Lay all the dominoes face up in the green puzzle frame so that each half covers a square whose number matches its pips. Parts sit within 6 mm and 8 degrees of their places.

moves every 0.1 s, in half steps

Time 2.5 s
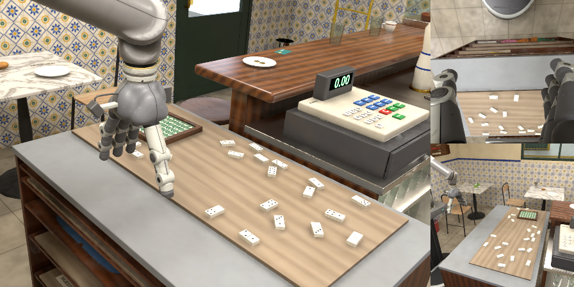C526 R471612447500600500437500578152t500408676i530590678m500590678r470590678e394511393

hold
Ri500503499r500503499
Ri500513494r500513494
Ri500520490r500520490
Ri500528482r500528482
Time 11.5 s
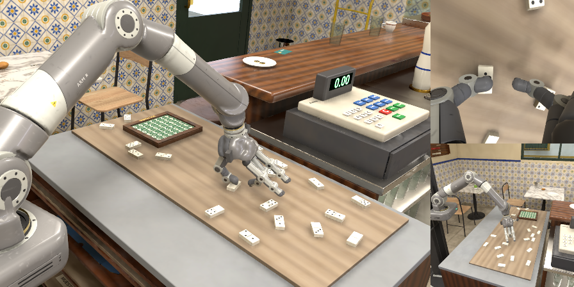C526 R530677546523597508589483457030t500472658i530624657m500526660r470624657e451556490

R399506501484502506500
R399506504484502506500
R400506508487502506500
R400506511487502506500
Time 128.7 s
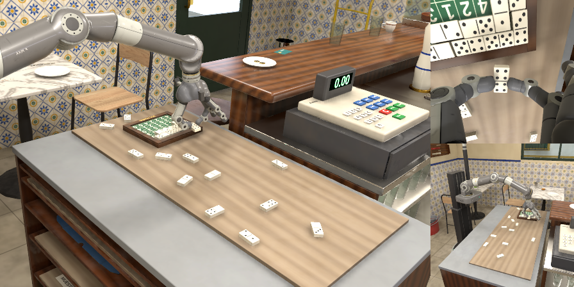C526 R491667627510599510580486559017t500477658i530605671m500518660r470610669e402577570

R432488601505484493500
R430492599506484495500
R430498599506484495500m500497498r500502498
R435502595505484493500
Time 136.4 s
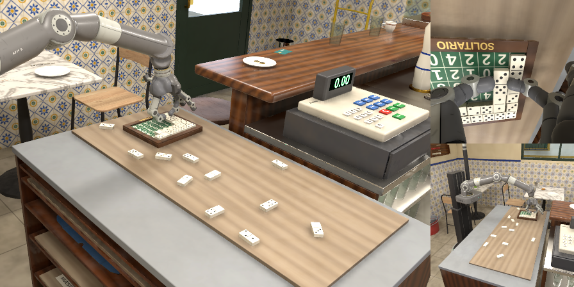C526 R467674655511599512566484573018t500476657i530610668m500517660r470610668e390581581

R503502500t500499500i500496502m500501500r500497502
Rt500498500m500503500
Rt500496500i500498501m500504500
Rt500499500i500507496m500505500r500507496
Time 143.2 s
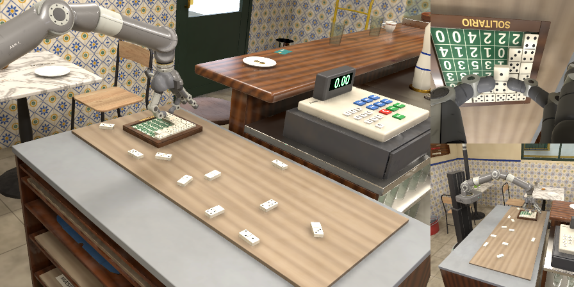C526 R468667645507599508567489573017t500477658i530613667m500518660r470613667e390573577

R497528497505500493500t500502499i500502499
R499528499503500495500i500502498r500502498
R501522499i500504497r500504497
R504518499m500498499r500506495
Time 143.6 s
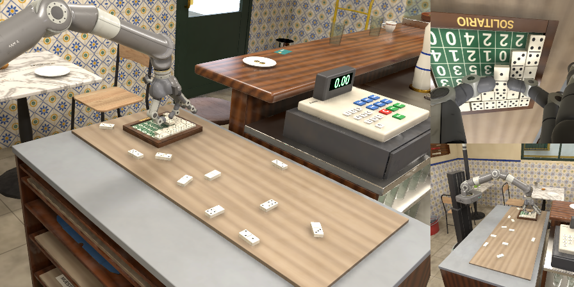C526 R468672645511599510567485573017t500477658i530613666m500518660r470611668e389572578

R507510499t500501499i500500499r500505496
R506504500i500498502m500499500r500501500
Rt500499500m500501500r500499501
Rt500498500m500502500
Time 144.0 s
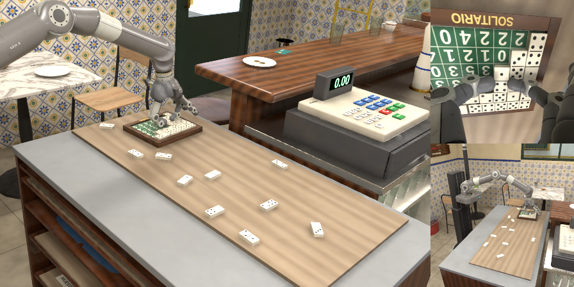C526 R469675645511599510567485573018t500477658i530614665m500518660r470612668e390573578

Rt500496500m500504500
Rt500498500i500503497m500504500r500504497
Ri500507494r500508494
Ri500509493r500507495
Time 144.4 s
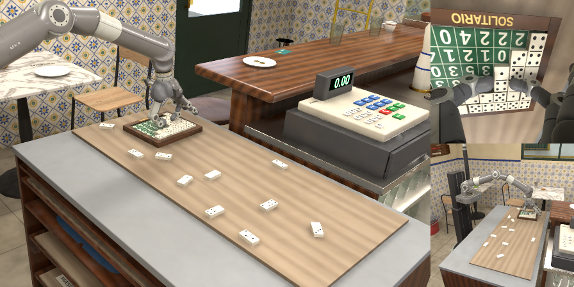C526 R469675645511599510567485573024t500474658i530615665m500521660r470613667e390573578

R501488499t500501500i500508494r500506495
R504476496501502499500t500498500m500504500r500506495
R524470484506510495500t500497500i500502498r500507494
R547472469512522492500
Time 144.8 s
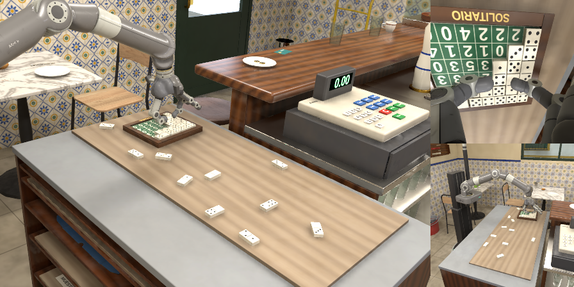C526 R471670643513598512569482570028t500474658i530623659m500525660r470622660e389570577

R578480450520534490500i500502498
R599488437528542489500i500504497
R609490430532546488500
R609490430535546488500i500502498e534478457
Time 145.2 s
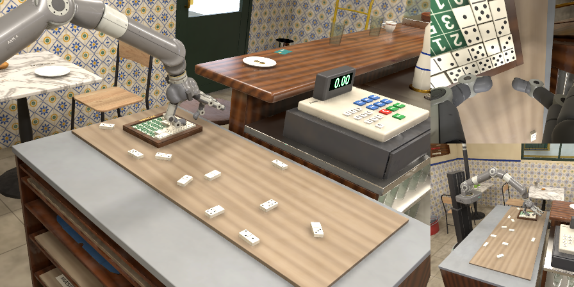C526 R492667631526593524584465542031t500472658i530624658m500526661r470624657e395563569

R608492431537546491500i500501499e543486452
R609492430540544491500e553490439
R611494429542542493500
R608498429543540494500
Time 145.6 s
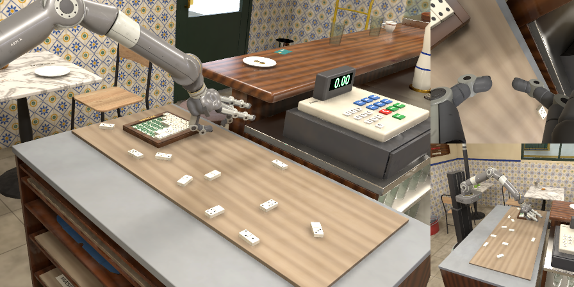C526 R513665618541584537589455505031t500472658i530625657m500526661r470624657e406562556

R608500431544538496500
R609502433547536499500
R609504433548534500500
R606506433550530499500
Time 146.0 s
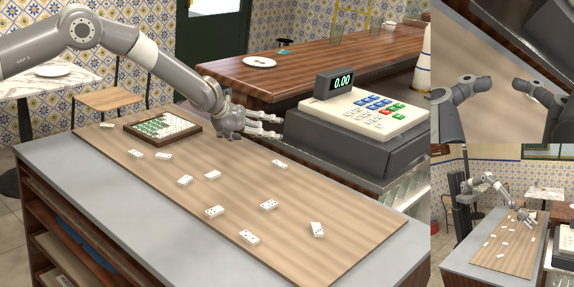C526 R537665603554569548584459464031t500471658i530625657m500526661r470624657e422570536

R607506434551528500500
R610506432552528502500
R591512443544522501500
R566514457533514501500
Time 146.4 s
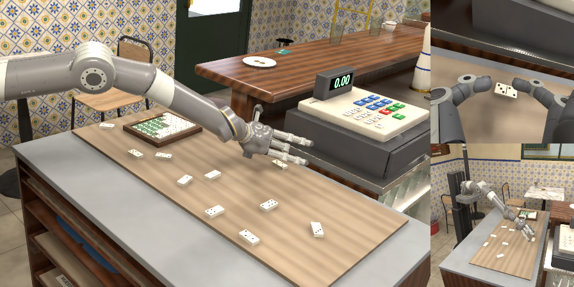C526 R560667588564551557574480435031t500471658i530625657m500526661r470624657e433590518

R537506478520508498500
hold
hold
hold
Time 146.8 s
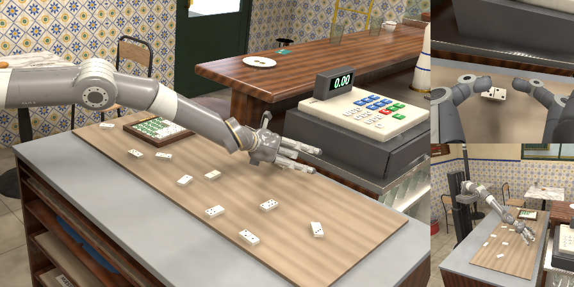C526 R567668584567544560570488430031t500471658i530625657m500526661r470624657e435597516

hold
hold
hold
R500500503
hold
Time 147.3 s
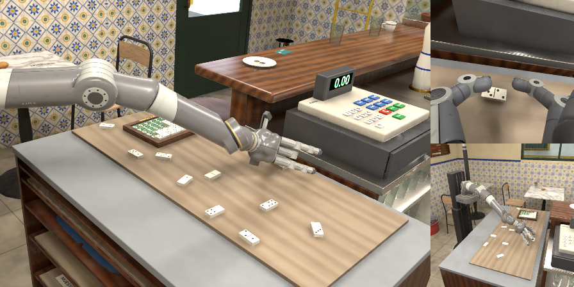C526 R567668584567544560570488430031t500471658i530625657m500526661r470624657e435597516

hold
hold
R510508491
R518516484
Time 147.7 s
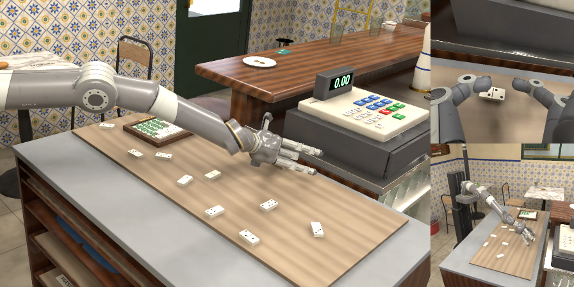C526 R568669584567544560570487430031t500471658i530625657m500526661r470624657e435599516

R518520484
R515522487
R507526493
R501526499
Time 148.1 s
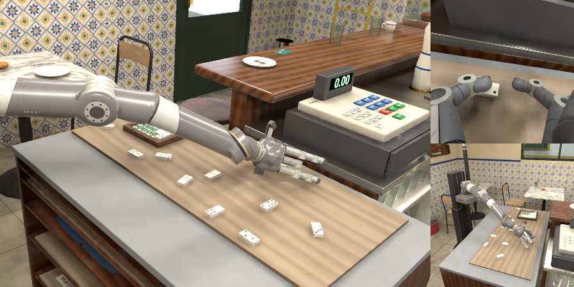C526 R571675581567544560570488430031t500471658i530625657m500526661r470624657e435608518

R500518500
R499510499
R488506492494502505500
R475506484488502511500
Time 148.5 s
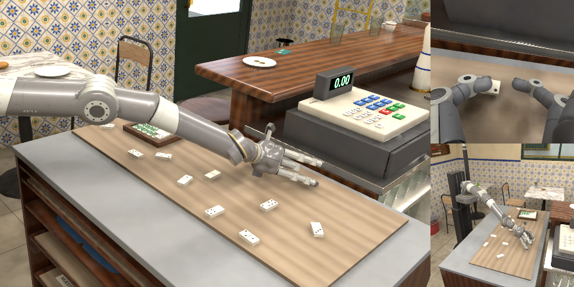C526 R570676580567545559570488430031t500472658i530625657m500526661r470624657e435607518

R458504476479502516500
R445504468472504520500
R440504465469504522500
R440504462467506524500
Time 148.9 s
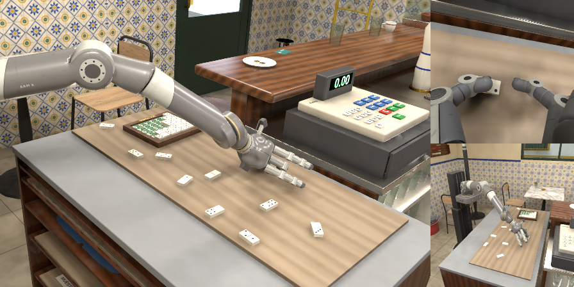C526 R559677574561563548570485430030t500472657i530625657m500526661r470624657e432587522

R441504461467506524500
R443506463470506524500
R443506463472506525500
R443506463471506528500t500498502e469490568
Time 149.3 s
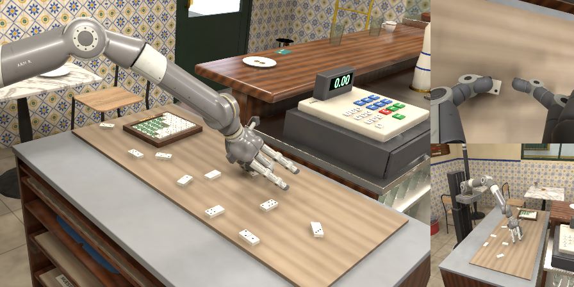C526 R544677564548583528570483430030t500473657i530625657m500526661r470624657e424575536

R441506464471506528500e471498561
R443504465473506527500e476502551
R454504469476506521500t500497502e484504536
R467504478484504515500e489504523
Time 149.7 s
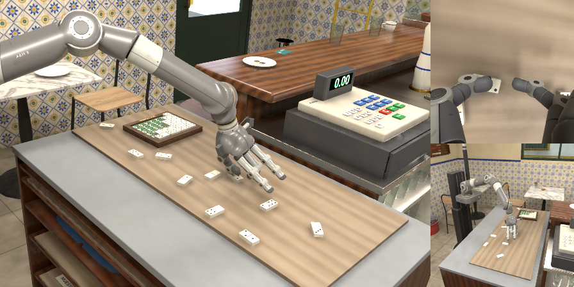C526 R533677557534593511570483430030t500472658i530625657m500526661r470624657e419574546

R482504489491502508500
hold
R497504500497500503500t500498502
hold
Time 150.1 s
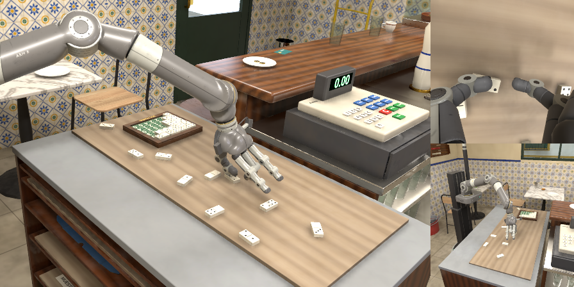C526 R532677556531595508570483430031t500472658i530625657m500526661r470624657e418575548

hold
R500492500
R500482500500496500500
R497480503494480502500t500499500
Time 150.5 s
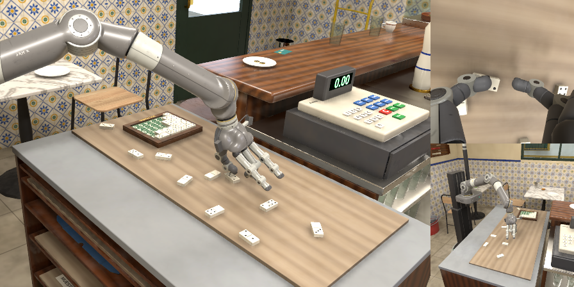C526 R532675556531595508572482433032t500470659i530625657m500526661r470624657e418574548

R494486502486460505500t500501499
R493490507481438506500
R490492509478420509500t500501499
R488490508478410511500
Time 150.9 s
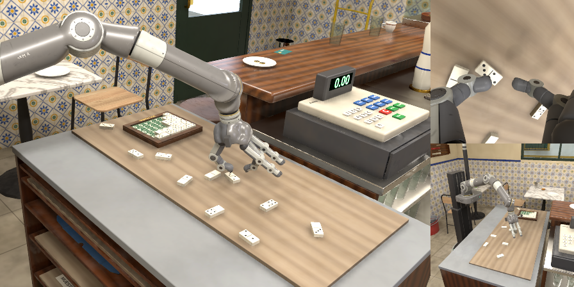C526 R529672558522597507596480481032t500471658i530625657m500526661r470624657e420574544

R487492509479408513500
R487494509484408512500
R487494509487412512500
R490494506490428509500
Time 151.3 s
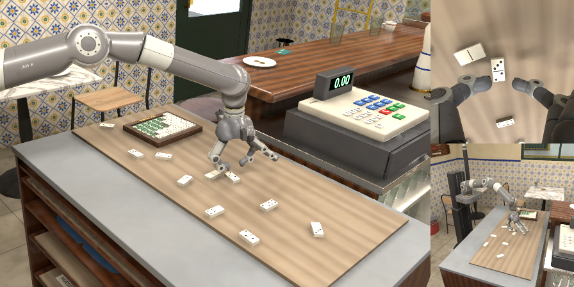C526 R527671560510599505590489543031t500471658i530625657m500526661r470624657e425580538

R493498507495448507500
R496500501498472504500
hold
hold
hold
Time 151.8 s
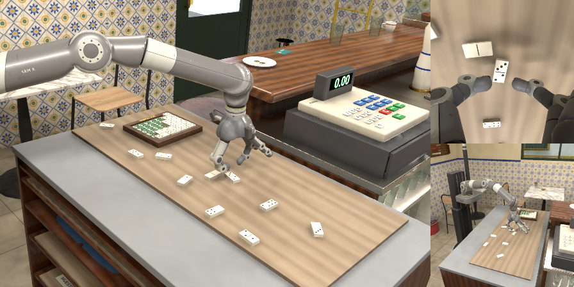C526 R525671560506600505576493564031t500471658i530625657m500526661r470624657e427583537

R500508500500510500500
R500516500500518500500
R500522500500518500500
R500524500500514500500
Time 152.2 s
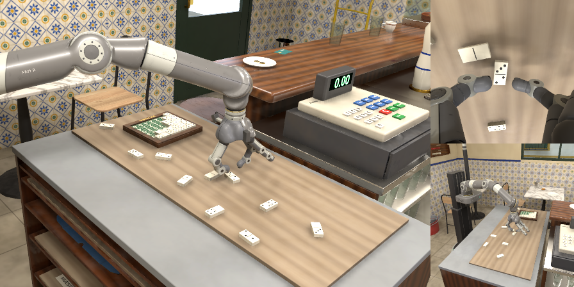C526 R526674560506600504583493556031t500471658i530625657m500526661r470624657e427585537

R500528500
R500526500500502500500t500504500m500495500
R500518500t500511500
R500512500m500494500
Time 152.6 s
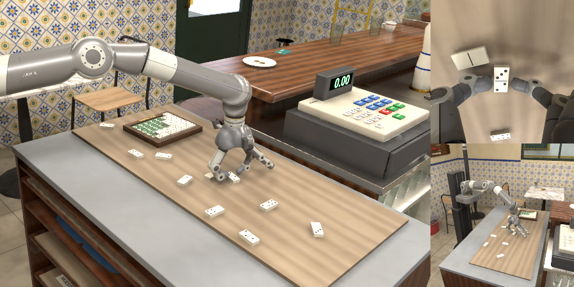C526 R526679560506600504584493553025t500474658i530625657m500523661r470624657e427588537

Rt500504500m500494500
Rt500498500m500498500
Rt500498499i500498501m500496498r500499500
Rt500500498i500493506m500495497r500496503
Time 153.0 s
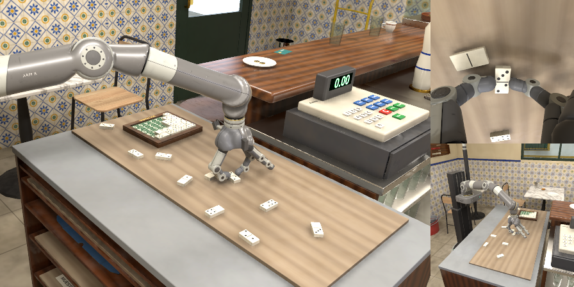C526 R526680560506600504584493553019t500477658i530624657m500520661r470624658e427588537

Ri500493506r500493506
Rt500503498i500492506r500492506
Ri500492506r500492506
Rt500503499i500492506r500492506
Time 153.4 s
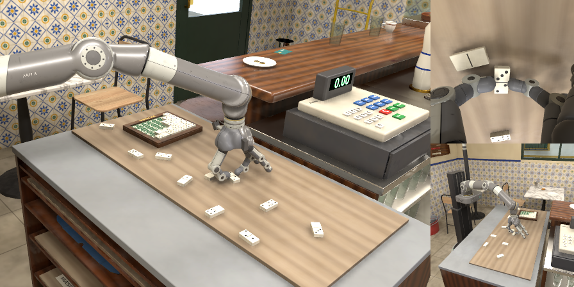C526 R526680560506600504584493553018t500477657i530615664m500519659r470615664e427588537

R500494500i500492505m500496499r500492505
R500484500i500492505r500492505
R491472511i500492505r500492505
R474462534500496500500i500494504r500493504
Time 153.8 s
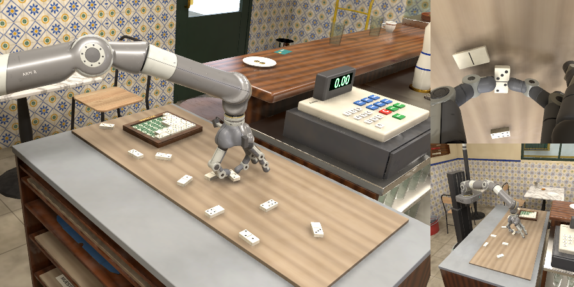C526 R525677561506600504584493553018t500478657i530606670m500519660r470607670e427585538

R454462562500494500500r500496503
R434474585500492500500i500498501r500498501e453444558
R423482597499490501500i500500499
R420484603499490501500i500501499r500501499
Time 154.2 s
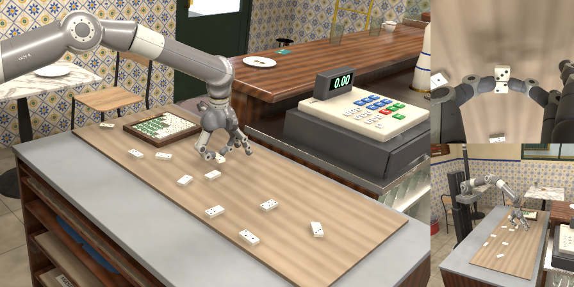C526 R511671579506600504581493558018t500478658i530602673m500519660r470602673e417573549

R422484601499490501500i500502499
R422484601500490500500i500502499r500502499
R422486601500490500500
R420488603499490501500
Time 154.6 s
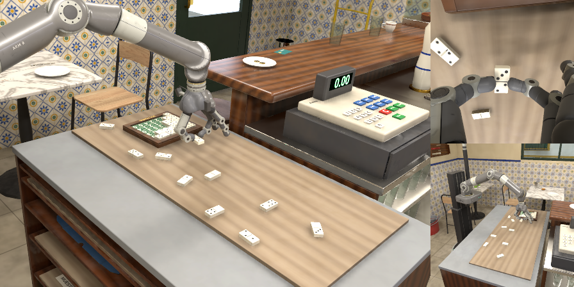C526 R496667599506600504577493563018t500478658i530604672m500519660r470604672e405565560

R422492601500490503500
R422496601500490503500
R423498600500490500500
R420500603500490500500
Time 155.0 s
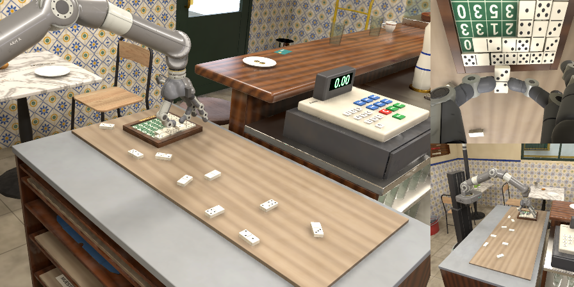C526 R476666624505600504571494570018t500478658i530604671m500519660r470605671e396565569

R428504591500492500500
R448508568501494501500e473518532
R469508541501496501500e483514520
R488504516
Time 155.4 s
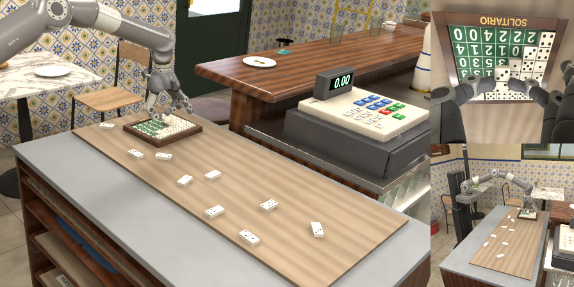C526 R464667640504600504568494573018t500478658i530604671m500519660r470605671e389568576

R499500501
hold
hold
hold
hold
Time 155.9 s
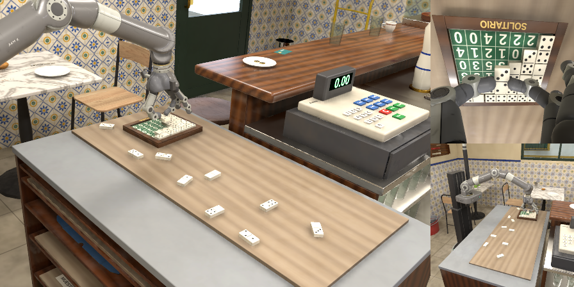C526 R463667640504600505568494574018t500478658i530604671m500519660r470605671e389568576

R500498497
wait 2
R501500499
hold
R500502500500500497500t500502500i500501499r500501499
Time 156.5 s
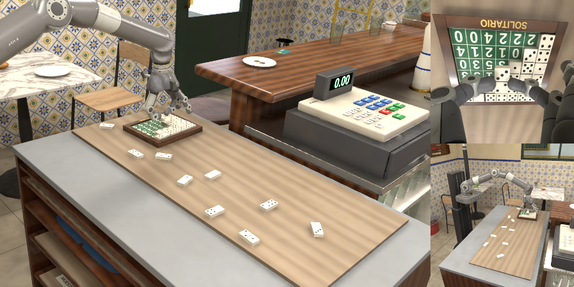C526 R464667640504600505568494574018t500478658i530604671m500519660r470605671e389568576

R497514500508500488500t500501500i500503499m500497499r500502499
R495526497513500478500i500504498r500504498
R495526497510500484500i500504498r500504497
R499524499i500504497m500498499r500504497
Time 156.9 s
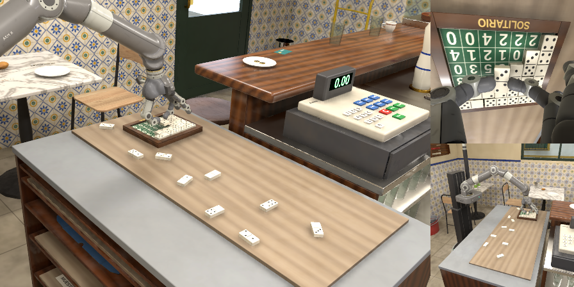C526 R463672640515598511566482573018t500477658i530608670m500518660r470608670e384562575

R504520499i500504497r500504497
R507512499i500503498r500503498
Rt500501500i500499501m500499500r500499501
R501502501t500499500i500497502m500501500r500497502
